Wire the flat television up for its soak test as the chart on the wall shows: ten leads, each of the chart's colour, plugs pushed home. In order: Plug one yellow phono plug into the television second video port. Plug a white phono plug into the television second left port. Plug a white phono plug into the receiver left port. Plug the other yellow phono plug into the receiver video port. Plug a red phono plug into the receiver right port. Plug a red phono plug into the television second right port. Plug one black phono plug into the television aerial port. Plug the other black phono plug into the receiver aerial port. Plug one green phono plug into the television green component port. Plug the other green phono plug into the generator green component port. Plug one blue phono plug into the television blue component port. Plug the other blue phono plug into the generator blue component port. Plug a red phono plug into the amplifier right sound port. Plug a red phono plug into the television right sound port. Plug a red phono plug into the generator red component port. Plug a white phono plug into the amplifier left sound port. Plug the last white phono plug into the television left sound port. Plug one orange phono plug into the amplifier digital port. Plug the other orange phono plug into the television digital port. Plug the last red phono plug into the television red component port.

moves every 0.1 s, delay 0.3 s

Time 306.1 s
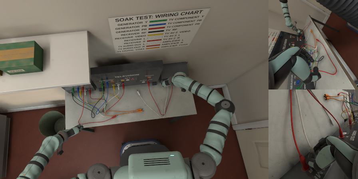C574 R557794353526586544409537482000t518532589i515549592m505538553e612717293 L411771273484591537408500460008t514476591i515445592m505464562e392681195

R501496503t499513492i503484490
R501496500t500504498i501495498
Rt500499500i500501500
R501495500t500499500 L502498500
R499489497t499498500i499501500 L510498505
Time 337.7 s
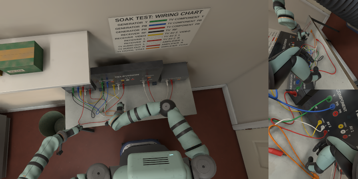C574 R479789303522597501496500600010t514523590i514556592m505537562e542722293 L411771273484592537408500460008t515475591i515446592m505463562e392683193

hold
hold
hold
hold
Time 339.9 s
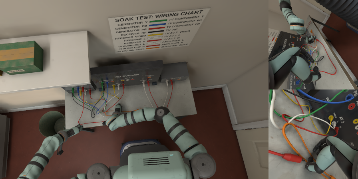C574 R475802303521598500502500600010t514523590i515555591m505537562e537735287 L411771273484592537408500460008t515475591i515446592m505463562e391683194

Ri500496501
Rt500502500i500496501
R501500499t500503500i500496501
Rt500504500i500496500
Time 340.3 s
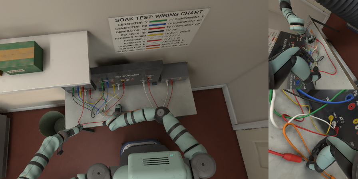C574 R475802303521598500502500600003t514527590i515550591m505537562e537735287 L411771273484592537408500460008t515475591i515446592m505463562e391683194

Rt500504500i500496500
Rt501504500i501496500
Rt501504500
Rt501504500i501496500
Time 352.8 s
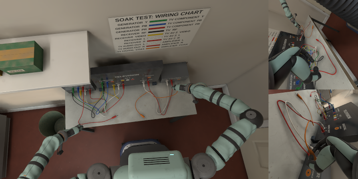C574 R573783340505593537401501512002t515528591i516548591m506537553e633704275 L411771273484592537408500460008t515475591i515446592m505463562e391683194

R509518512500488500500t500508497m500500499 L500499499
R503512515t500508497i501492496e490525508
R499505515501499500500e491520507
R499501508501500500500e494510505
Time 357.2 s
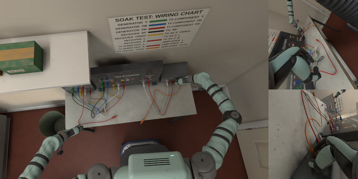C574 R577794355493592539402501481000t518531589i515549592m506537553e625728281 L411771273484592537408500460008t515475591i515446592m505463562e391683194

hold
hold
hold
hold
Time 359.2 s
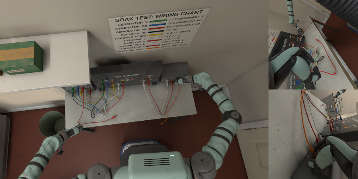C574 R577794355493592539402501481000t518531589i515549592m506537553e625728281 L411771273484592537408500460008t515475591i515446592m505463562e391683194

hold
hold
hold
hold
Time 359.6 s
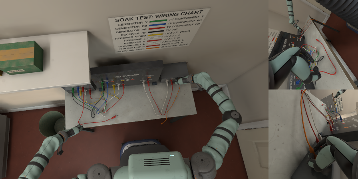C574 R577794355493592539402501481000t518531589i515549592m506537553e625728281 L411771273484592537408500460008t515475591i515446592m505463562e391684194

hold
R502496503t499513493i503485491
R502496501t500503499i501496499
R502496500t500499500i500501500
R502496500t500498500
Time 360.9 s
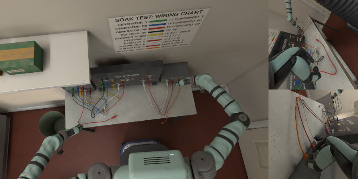C574 R576786347495592539401500487006t517526589i515554592m506537555e634719275 L411771273484592537408500460008t515475591i515446592m505463562e391683194

R463499466496510501500
R463499465497509501500
R463499465497509501500
R463499466497510501500
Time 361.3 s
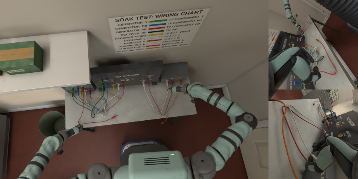C574 R563785336501594535400499504010t515524590i514556592m506536561e633712276 L411771273484592537408500460008t515475591i515446592m505463562e391683194

R463499467497510501500
R464499468497510501500
R464500468497511501500
R464501467497512501500
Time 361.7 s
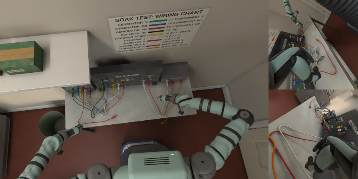C574 R546785320505595530402499519010t515523591i514556592m506537562e630714280 L411771273484592537408500460008t515475591i515446592m505463562e391683194

R467505469497512501500
R471508473497512501500
R478510479497511501500
R486508486498508501500
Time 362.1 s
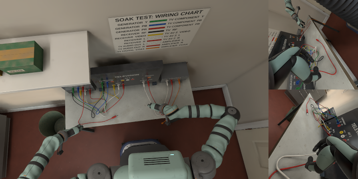C574 R528786304509597523407499537010t515523591i514556592m506537562e617730287 L411771273484592537408500460008t515475591i515446592m505463562e391683194

R494504493499504501500
hold
R501499499
hold
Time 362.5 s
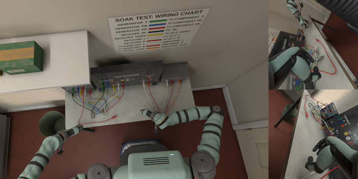C574 R519791296510598518413500550010t515523591i514556592m506537562e608739289 L411771273484592537408500460008t515475591i515446592m505463562e391683194

hold
hold
R502499499
hold
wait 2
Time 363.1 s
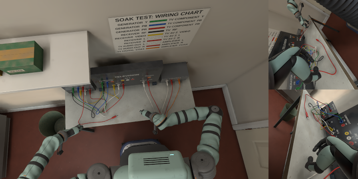C574 R519791296510598518413500550010t515523591i514556592m506537562e608740289 L411771273484592537408500460008t515475591i515446592m505463562e391683194

R511496502
R522493505
R530493510500501500500
R537494515
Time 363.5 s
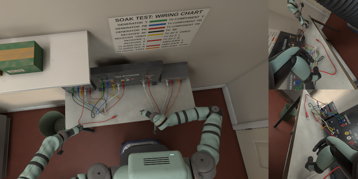C574 R520791296510598518413500550010t515523591i514556592m506537562e608740289 L411771273484592537408500460008t515475591i515446592m505463562e391683194

R542495514
R544497510500501500500
R544498504
R541497500
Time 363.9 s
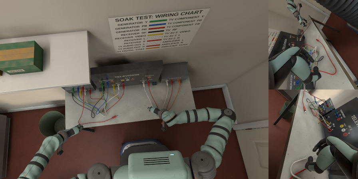C574 R534788302510598518414500551010t515523591i514556592m506537562e621732284 L411771273484592537408500460008t515475591i515446592m505463562e391683194

R533498501500501499500
R523499503
R512499502
hold
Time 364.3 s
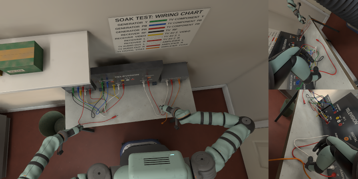C574 R553788303510598518414500551010t515523591i514556592m506537562e636722272 L411771273484592537408500460008t515475591i515446592m505463562e391683194

hold
hold
R501498499
R501500499e499497502
R500506499
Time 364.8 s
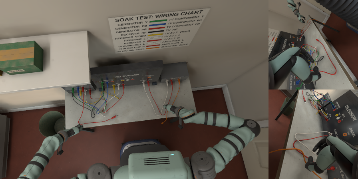C574 R557788304511598518415500552010t515523591i514556592m506537562e639718268 L411771273484592537408500460008t515475591i515446592m505463562e391683194

R500513499
R501516499
R500516499
R500514499
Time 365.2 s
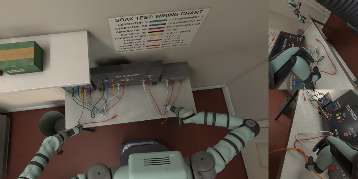C574 R557790304511598518415500552010t515523591i514556592m506537562e639718268 L411771273484592537408500460008t515475591i515446592m505463562e391683194

R500511499
R501505499
hold
R500499499
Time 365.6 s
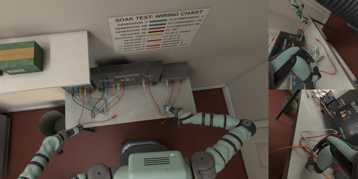C574 R557797304511598518415500552010t515523591i514556592m506537562e638724268 L411771273484592537408500460008t515475591i515446592m505463562e391683194

Rt500503500i500497500
Rt500505500i501495500
Ri501495500
Ri501495500
Ri501495500
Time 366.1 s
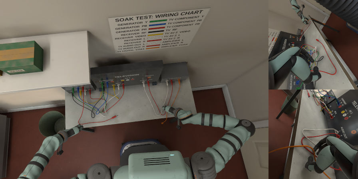C574 R557798304511598518415500552008t515525591i514555592m506537562e638725268 L411771273484592537408500460008t515475591i515446592m505463562e391683194

Ri500495500
Rt500501500i500495500
Rt500503500i500495500
Rt500504500
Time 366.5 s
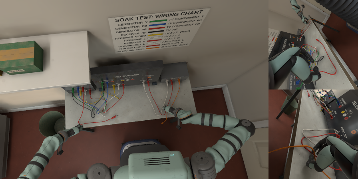C574 R557798304511598518415500552001t515528591i516548592m506537562e638725268 L411771273484592537408500460008t515475591i515446592m505463562e391683194

Rt500504500
Rt500504500
Rt500504500i500499499
R501497499t500505500i501495498
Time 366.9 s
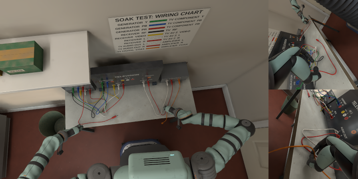C574 R557798304511598518415500552000t515531591i516543592m506537562e638725268 L411771273484592537408500460008t515475591i515446592m505463562e391683194

R500490499500499501500t500505499
R499483498500498501500t500505499
R496482496500495500500t500506499
R493484494500492500500
R492486494500491500500t501504497i501496497
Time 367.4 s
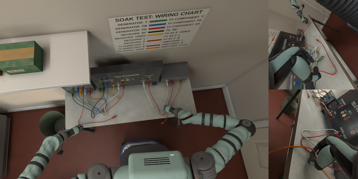C574 R557797304511598518414500551000t515535592i516542592m506537562e638724268 L411771273484592537408500460008t515475591i515446592m505463562e391683194

R491487493500491500500t501505496i501494496m500500497
R491487493500491500500
R491488493500491500500
R492489493500491500500m500500497
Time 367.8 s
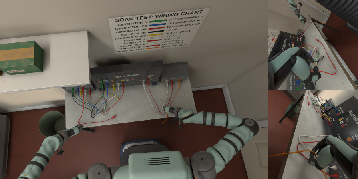C574 R554790302509598519409500542000t514535593i516543593m506537562e638719269 L411771273484592537408500460008t515475591i515446592m505463562e391683194

R494490494500493500500
R496493496500496500500m500500497
hold
hold
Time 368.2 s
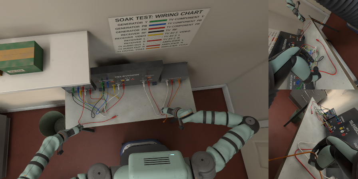C574 R550785300506598520404500528000t513535591i516542592m506537558e637714272 L411771273484592537408500460008t515475591i515446592m505463562e391683194

hold
hold
hold
hold
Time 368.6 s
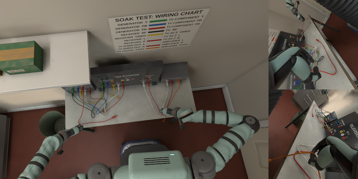C574 R549784299506598520403500526000t513535591i516542592m506537556e637714272 L411771273484592537408500460008t515475591i515446592m505463562e391683194

hold
hold
hold
hold
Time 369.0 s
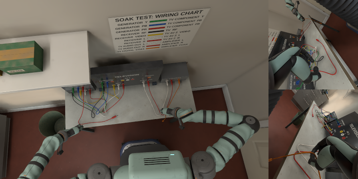C574 R549784299505598520403500526000t513535591i516542592m506537556e637714272 L411771273484592537408500460008t515475591i515446592m505463562e391683194

R492492497500501500500
R484486496500502500500
R480483495500502500500
R478481494500502501500
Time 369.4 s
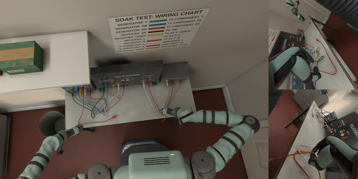C574 R549784299506598520403500526000t513535591i516542592m506537556e637714272 L411771273484592537408500460008t515475591i515446592m505463562e391683194

R477481493500502501500
R477481493501503500500
R477482495501505500500
R477484497500506500500
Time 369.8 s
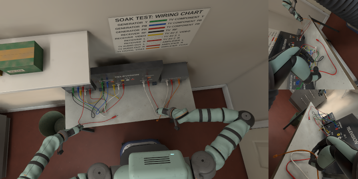C574 R539776297505598519404500529000t512534591i516542592m506537556e630715279 L411771273484592537408500460008t515475591i515446592m505463562e391683194

R477485498500507500500
R477485497500508500500e470496521
R478487497500509500500e470495519
R480489498501509500500e471497516
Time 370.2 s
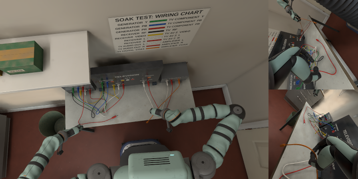C574 R530770296507598519407500536000t512534591i516542592m506537556e623715286 L411771273484592537408500460008t515475591i515446592m505463562e391683194

R482491499501509501500e472498513
R484494500500510501500
R486495501500509500500
R487496502501509500500
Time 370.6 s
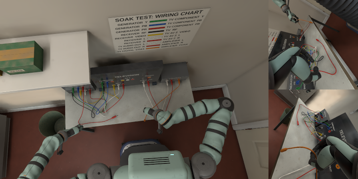C574 R520765296510598518412500548000t512534591i516542592m506537556e610713294 L411771273484592537408500460008t515475591i515446592m505463562e391683194

R488498503501509500500
R489498504500509500500
R490499505500509500500
R490499505500510500500
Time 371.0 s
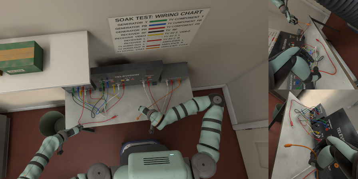C574 R514764297512598517420500561000t512534591i516542592m506537556e599712299 L411771273484592537408500460008t515475591i515446592m505463562e391683194

R491500505500510500500
R492501506501509500500
R492501506501509501500
R492501506500509501500
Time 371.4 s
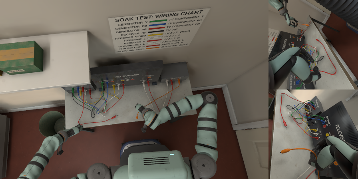C574 R509764300515598514430501572000t512535591i516542592m506537556e590711301 L411771273484592537408500460008t515475591i515446592m505463562e391683194

R492501506500509500500
R492502506501509500500
R493502506501509500500
R495500505500507500500
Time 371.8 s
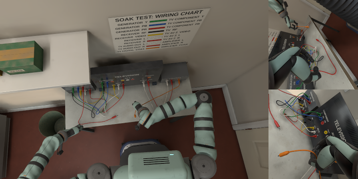C574 R505766303517598512441500581000t512535591i516542592m506537556e583711302 L411771273484592537408500460008t515475591i515446592m505463562e391683194

R497499502500504500500
hold
hold
hold
